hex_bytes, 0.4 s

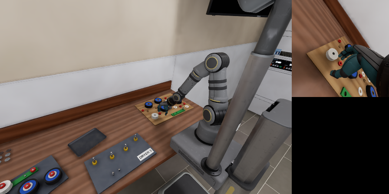R 144 635 835, 0 100 0, -71 0 70, 49, tips 13 8 104, 18 70 105, 3 70 105. Base. Camera 1540, 1 51 86, 100 -3 0

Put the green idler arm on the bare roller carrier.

33D7028627FB80E96A621800800800800800800800800800800800800
